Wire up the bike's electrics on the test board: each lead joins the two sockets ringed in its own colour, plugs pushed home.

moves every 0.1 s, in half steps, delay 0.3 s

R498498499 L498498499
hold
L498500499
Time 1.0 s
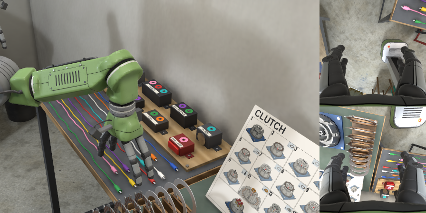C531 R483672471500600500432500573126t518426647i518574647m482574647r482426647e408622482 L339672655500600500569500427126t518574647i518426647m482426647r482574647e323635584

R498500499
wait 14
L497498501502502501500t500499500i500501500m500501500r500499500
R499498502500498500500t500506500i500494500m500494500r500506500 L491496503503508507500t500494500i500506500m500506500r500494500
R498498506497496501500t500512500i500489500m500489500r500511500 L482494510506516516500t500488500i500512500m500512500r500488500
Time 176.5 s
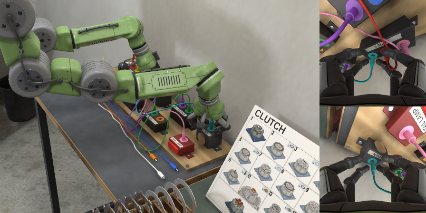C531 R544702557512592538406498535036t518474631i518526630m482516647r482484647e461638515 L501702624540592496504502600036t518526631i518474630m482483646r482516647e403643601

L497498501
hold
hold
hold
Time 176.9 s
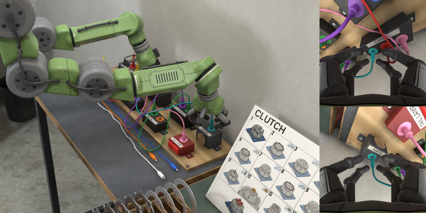C531 R544699558514591538406500535036t518474631i518526630m482516647r482484647e460638515 L502699624540591497505501600036t518526631i518474630m482484646r482516647e403642601

Lm500517493r500482493
hold
Lm500516493r500484493
Lm500516492r500483491
Lm500517491
hold
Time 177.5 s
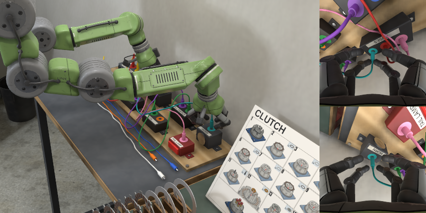C531 R544699558514591538406500535036t518474631i518526630m482516647r482484647e460638515 L502699624540591497505501600036t518526631i518474630m482491644r482508644e403642601

hold
hold
hold
Rm500482493r500518493
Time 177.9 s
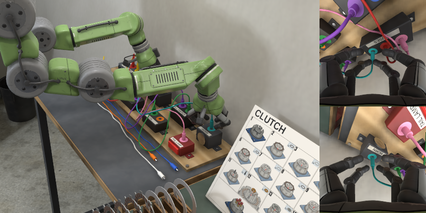C531 R544699558514591538406500535036t518474631i518526630m482516647r482484647e460638515 L502699624540591497505501600036t518526631i518474630m482491644r482508644e403642601

hold
Rm500484493r500516493
Rm500483491r500517491
hold
hold
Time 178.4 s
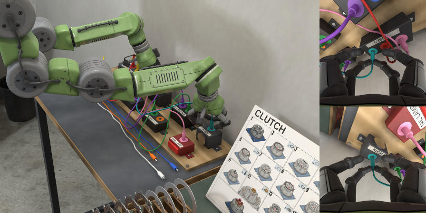C531 R544699558514591538406500535036t518474631i518526630m482509644r482491644e460638515 L502699624540591498505501600036t518526631i518474630m482491644r482508644e403642601

hold
hold
hold
R498506499 L496508502
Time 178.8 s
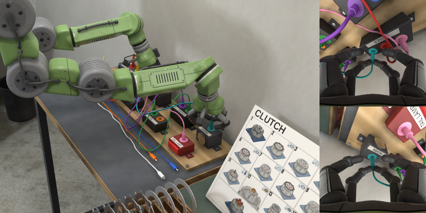C531 R544699558514591538406500535036t518474631i518526630m482509644r482491644e460638515 L502699624540591498505501600036t518526631i518474630m482491644r482508644e403642601

R498516496 L496516502
R496520495 L493520500
R495524497 L493526500
R494530498 L494530501
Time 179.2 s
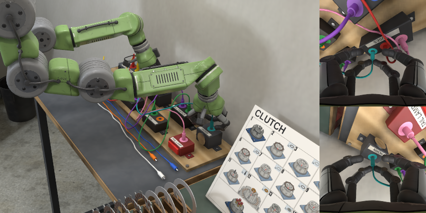C531 R544699558514591539406500535036t518474631i518526630m482509644r482491644e460638515 L502699624541591498505501600036t518526631i518474630m482491643r482508644e403642601

R496532500 L496534500
R496534500 L496532500
R494534498 L494536498
R493534500 L496536500
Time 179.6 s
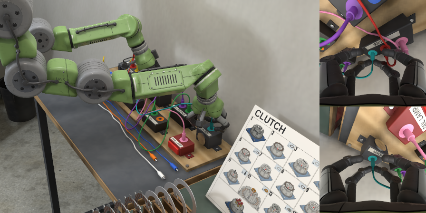C531 R544701557515591539406501535036t518474631i518526630m482508643r482491643e460639515 L501701624542591498505500600036t518526631i518474630m482491643r482508643e403643601

L497536498
R494532501
hold
hold
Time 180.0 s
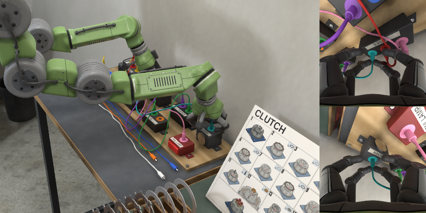C531 R544701558516590540406501535036t518474631i518526630m482508642r482491643e460640515 L501701624544590498505500600036t518526631i518474630m482491642r482508643e402644601

R496524500 L498528499
R497516501 L498520499
R497508501 L499512502
R498502499 L499506502
R498502499 L500504500
R497502501
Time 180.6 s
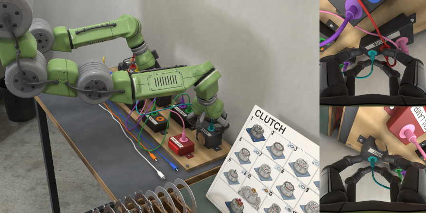C531 R544701558515591539406501535036t518474631i518526630m482508643r482491643e460639515 L501701624542591498505500600036t518526631i518474630m482491642r482508643e402643601

hold
hold
Lm500498499r500502499
Lm500492498r500508498
hold
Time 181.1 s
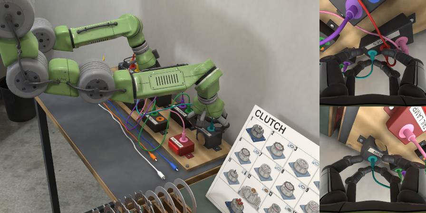C531 R544701558514591538406500535036t518474631i518526630m482508643r482491643e460639515 L502701624541591497505501600036t518526631i518474630m482491643r482508643e403643601

Lm500492498r500508498
L497500501m500495503r500506503
Lm500500503r500501503
Lm500504503r500497503
Lm500503503r500498503
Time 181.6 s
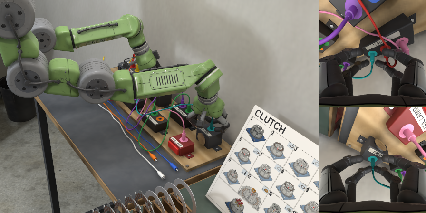C531 R544701558514591538406500535036t518474631i518526630m482508643r482491643e460639515 L502702624540591498505501600036t518526631i518474630m482484641r482515641e403643601

Lm500501503
hold
Lr500500501
hold
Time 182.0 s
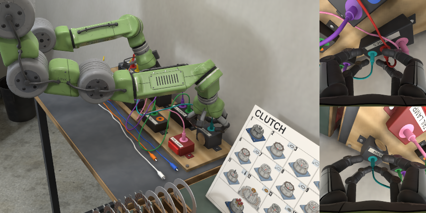C531 R544701558514591538406500535036t518474631i518526630m482508643r482491643e460639515 L501702624540591498505501600036t518526631i518474630m482484644r482516645e403643601

hold
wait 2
L499500502
hold
hold
